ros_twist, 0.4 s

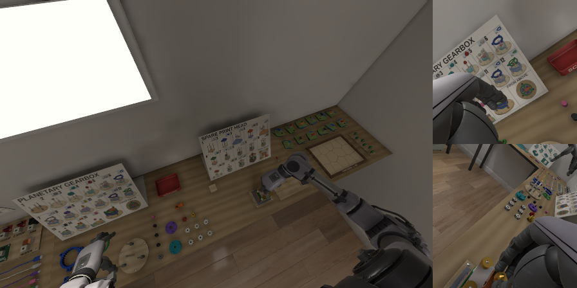R 294 -360 131, 0 0 -100, -1 100 0, 8, tips 15 36 124, 22 60 125, 5 58 125, -12 43 56, -28 41 51. L 370 320 220, 0 0 -100, -100 0 0, 96, tips 15 12 123, 26 -105 124, 5 -106 125, -16 -106 122, -40 -102 103. Base. Head -28 58. Camera 221 -32 910, 47 -25 -85, -47 -88 0

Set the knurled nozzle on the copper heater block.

right_twist: {linear: {x: 0.003, y: 0.005, z: 0.004}, angular: {x: -0.01, y: 0.00, z: -1.99}}
right_gripper: {position: 0.000}
right_thumb: {thumb_x: 0.002, thumb_y: 0.003, thumb_z: 0.001}
right_index: {index_x: 0.000, index_y: -0.003, index_z: -0.001}
right_middle: {middle_x: 0.000, middle_y: 0.000, middle_z: 0.000}
right_ring: {ring_x: 0.000, ring_y: 0.000, ring_z: 0.000}
right_little: {little_x: 0.000, little_y: 0.000, little_z: 0.000}
left_twist: {linear: {x: 0.000, y: 0.000, z: 0.000}, angular: {x: 0.00, y: 0.00, z: 0.00}}
left_gripper: {position: 0.096}
left_thumb: {thumb_x: 0.000, thumb_y: 0.000, thumb_z: 0.000}
left_index: {index_x: 0.000, index_y: 0.000, index_z: 0.000}
left_middle: {middle_x: 0.000, middle_y: 0.000, middle_z: 0.000}
left_ring: {ring_x: 0.000, ring_y: 0.000, ring_z: 0.000}
left_little: {little_x: 0.000, little_y: 0.000, little_z: 0.000}
cmd_vel: {linear: {x: 0.000, y: 0.000}, angular: {z: 0.000}}
head: {pan: 0.00, tilt: 0.00}
